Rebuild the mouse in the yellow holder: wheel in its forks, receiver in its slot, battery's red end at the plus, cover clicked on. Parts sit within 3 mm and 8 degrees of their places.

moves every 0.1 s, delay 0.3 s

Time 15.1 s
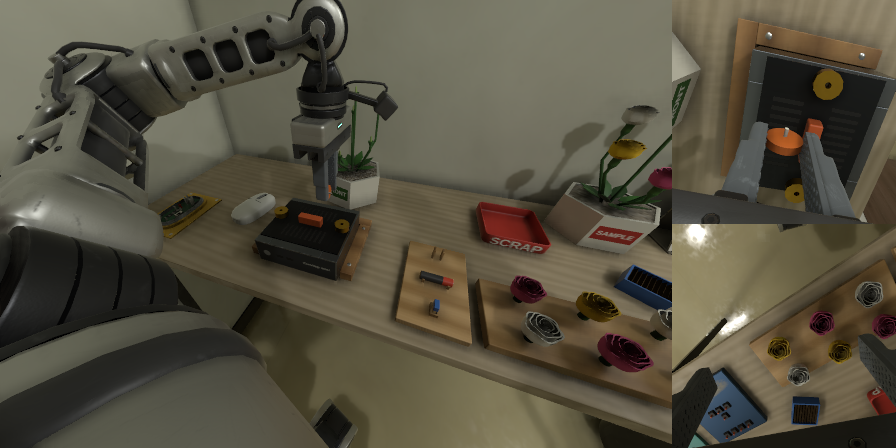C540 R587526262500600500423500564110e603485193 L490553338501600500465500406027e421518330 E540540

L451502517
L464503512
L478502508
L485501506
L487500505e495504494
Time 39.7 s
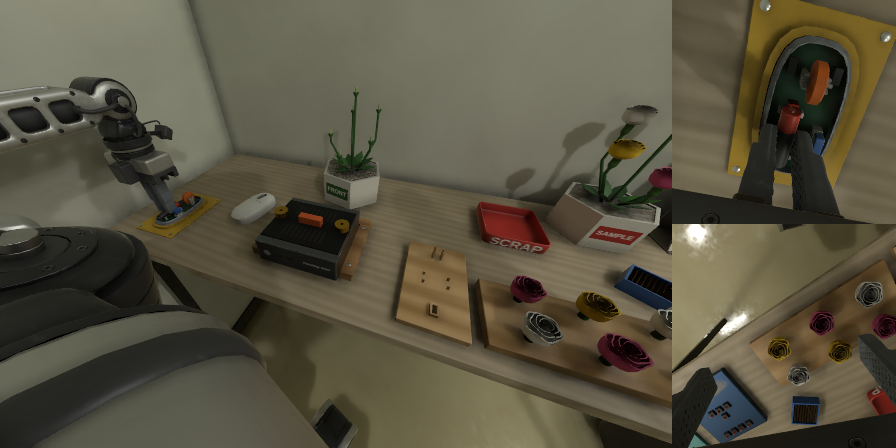C540 R587526262500600500423500564110e603485193 L406574352499600498594500467013e387520283 E540540

hold
L500502500499500501500
hold
hold
hold
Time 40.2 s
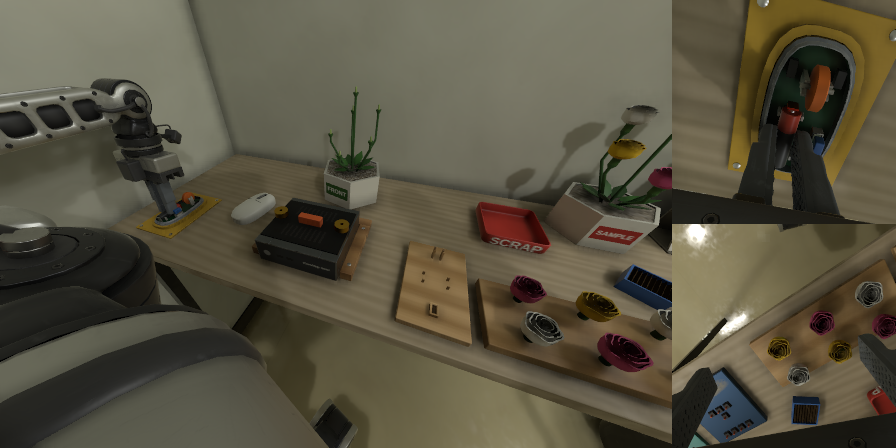C540 R587526262500600500423500564110e603485193 L406575352496599488594500467013e389520289 E540540

L500501500500500499510
L500501500500500499503
L500496500
L500487500e500501500
L499480499
L500480500e501493499
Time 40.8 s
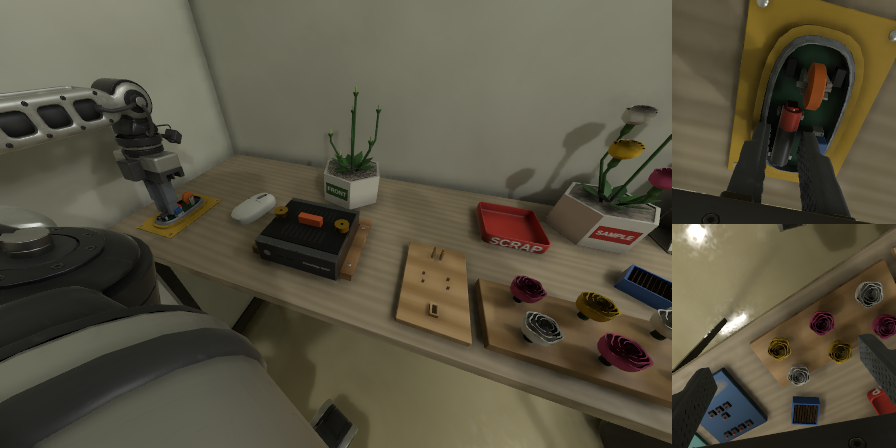C540 R587526262500600500423500564110e603485193 L406575352496599488594500467016e389520289 E540540

L500487500e502491501
L500495500e501495501
hold
L500500500
hold
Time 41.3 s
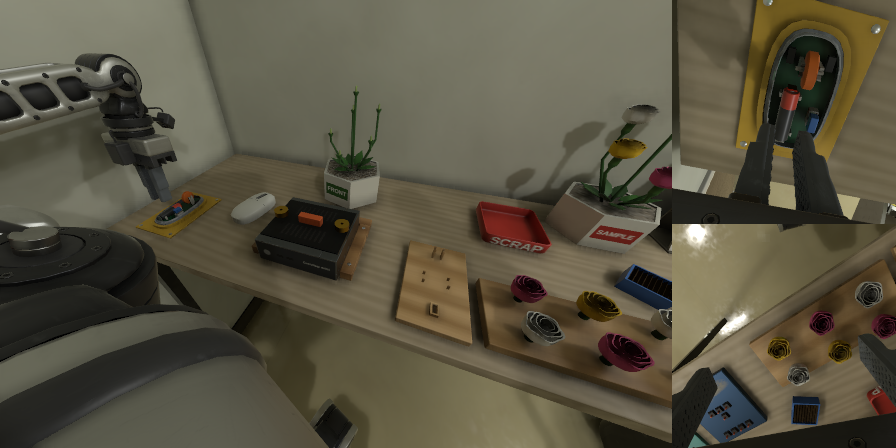C540 R587526262500600500423500564110e603485193 L406566352496599488594500467016e389518289 E540540

L506500502500501500540
L517500504501502500540
L529500507502504499540
L538499510503505499540
L543499511503505499537
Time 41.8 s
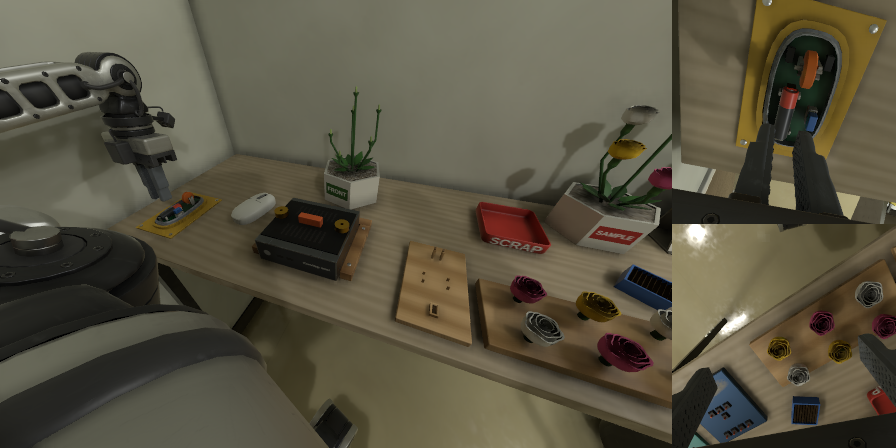C540 R587526262500600500423500564110e603485193 L407566352496599488594500467018e389518290 E540540

L545500511503505498500
L545500511503505498500
L545500511503505498500
L544500511503505498500
L542500511503505498500
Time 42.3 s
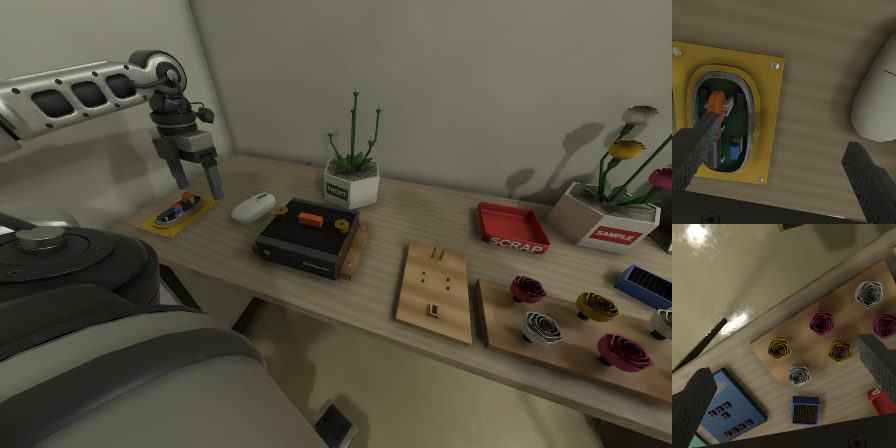C540 R587526262500600500423500564110e603485193 L428566357497600493591500459095e393521299 E540540

L536499509503505499500
L526499506502503499500
L515500503501502499500
L506500502
L501500501
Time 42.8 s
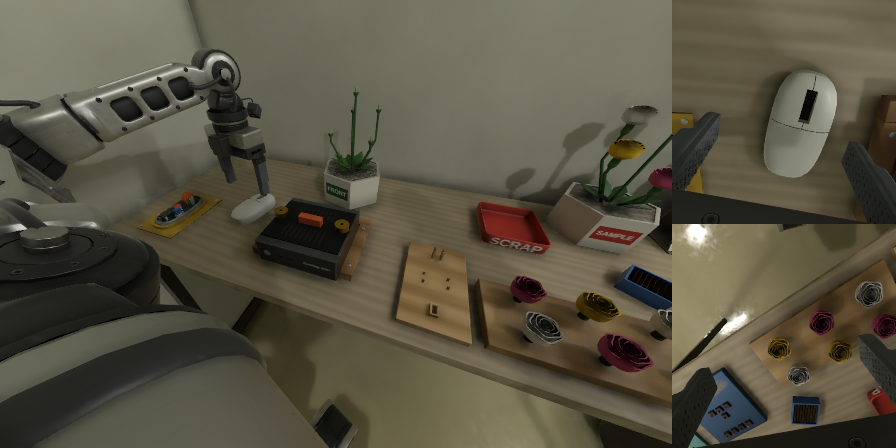C540 R587526262500600500423500564110e603485193 L451566363499600499587500450095e401527314 E540540

hold
hold
hold
L495504491500500500483
L490507483
L491511486
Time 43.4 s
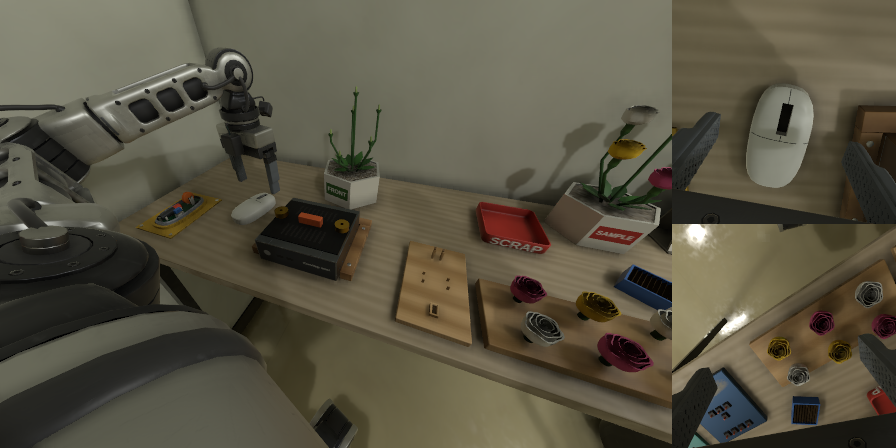C540 R587526262500600500423500564110e603485193 L455566364500600500586500448095e404529317 E540540

L495514492
L498517496e496501495
L499517499e499501498
L500516501e499500499
L500514500
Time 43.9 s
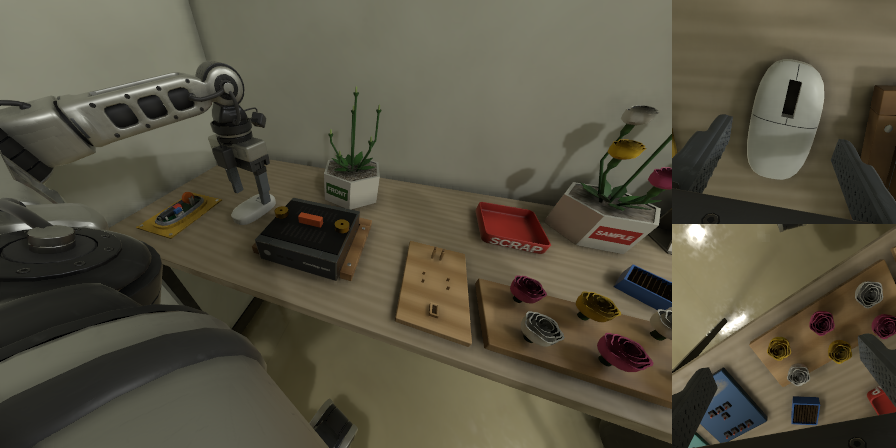C540 R587526262500600500423500564110e603485193 L452570359500600500586500448078e399525310 E540540

L500508500
hold
L500500500
hold
L500500500500500500460
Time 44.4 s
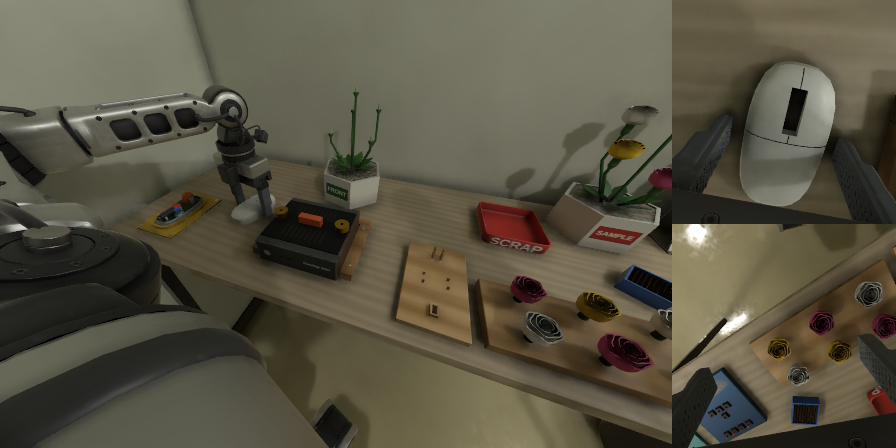C540 R587526262500600500423500564110e603485193 L451578358500600500586500448078e398525310 E540540

L500500500500500500460
L500500500500500500460
L500500500500500500490
L500498500500500500490
L500490500500500500490
L500480500500500500490
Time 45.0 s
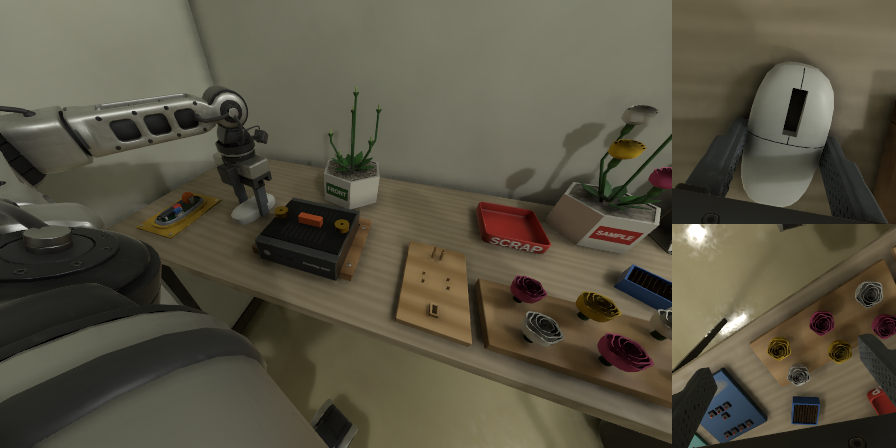C540 R587526262500600500423500564110e603485193 L451578358500600500586500448054e398526310 E540540

L499476500
L496476500
L485481499500498500500
L472487498500495500500
L459492497500494500500
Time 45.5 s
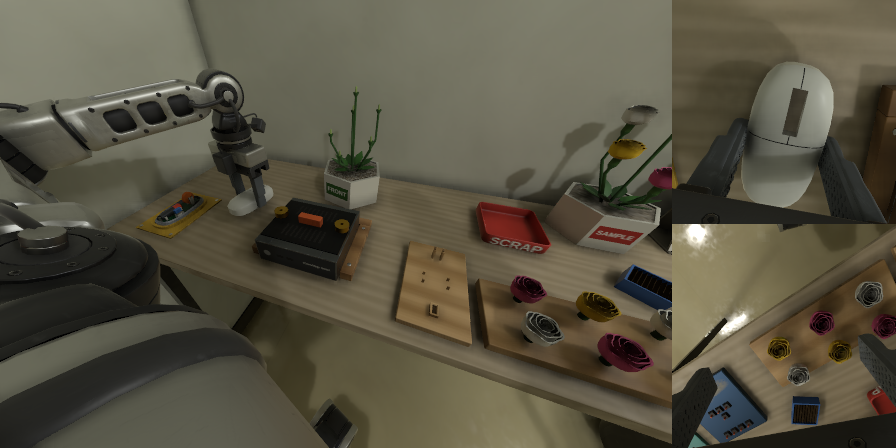C540 R587526262500600500423500564110e603485193 L451571358500600500586500448054e398526310 E540540

L452494496500493500500
L449495496500493500500
L450495497500493501500e490494473
L453496497500493501500
L458500497500494500500
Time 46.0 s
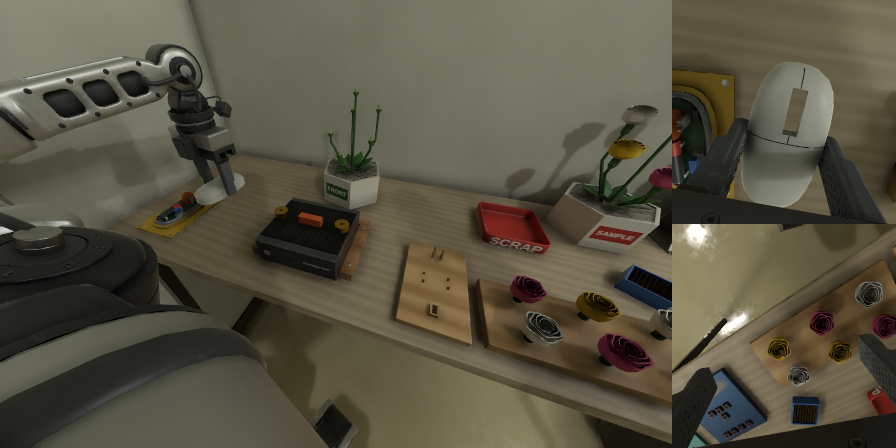C540 R587526262500600500423500564110e603485193 L434564357500600500590500456054e393521299 E540540

L472509498500496500500
L487518499
L496521500
L499519500
L500512500
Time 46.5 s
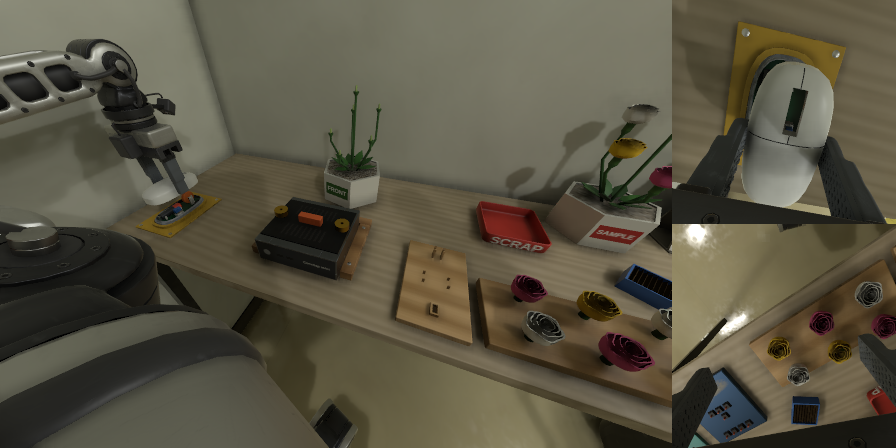C540 R587526262500600500423500564110e603485193 L411564355501600500594499467054e389517287 E540540

hold
hold
hold
L500502500
L500505500500499500500
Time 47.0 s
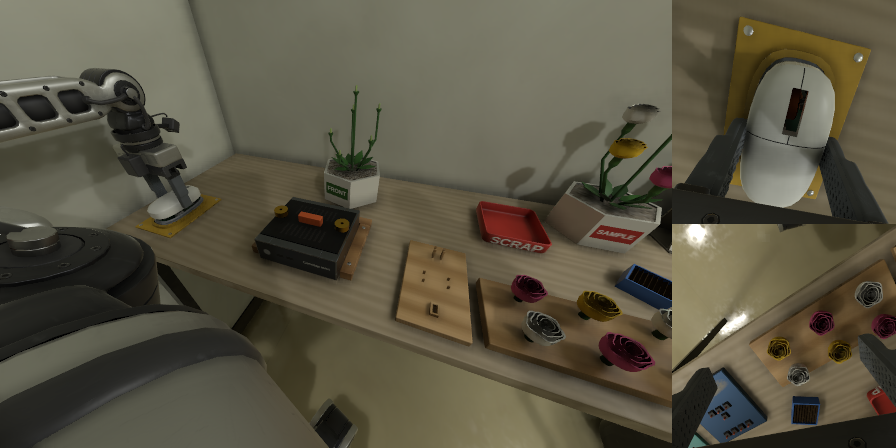C540 R587526262500600500423500564110e603485193 L409571355500600500594500467056e388518286 E540540

L500507500
L500507500
L500508500
L500510500
L500513500
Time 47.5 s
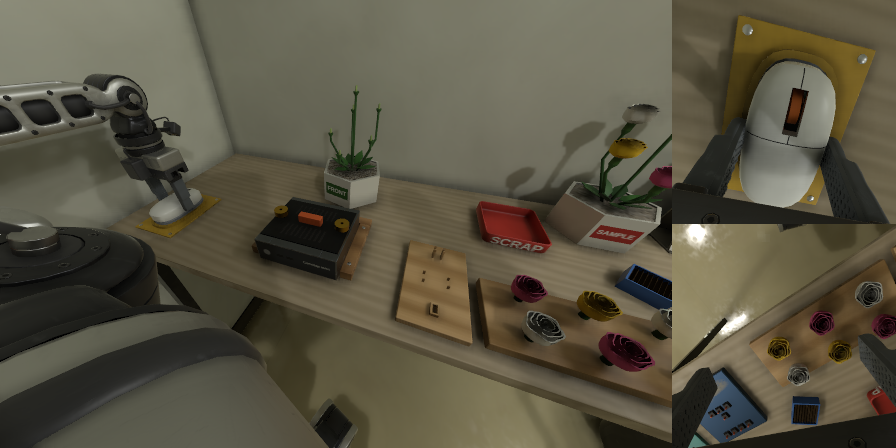C540 R587526262500600500423500564110e603485193 L410574355500600500595500468057e388518286 E540540

L500516500
hold
hold
hold
L500510500e500504503
L500505500e500504503
